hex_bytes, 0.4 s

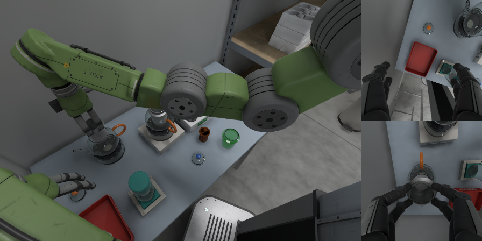R -285 470 325, 0 100 0, 65 0 -76, 39, tips 19 -28 146, 18 27 146, -18 27 146, -18 -28 146. L -265 440 66, 0 100 0, 50 0 87, 126, tips 18 74 147, 18 -74 147, -18 -74 147, -18 74 147. Base. Camera 675, 1 81 58, 100 -1 0

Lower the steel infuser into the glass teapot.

8038049B7800800800CE5800800800800800800800800800800800800800800800800800800000800800800800800800800800800800800800800800800
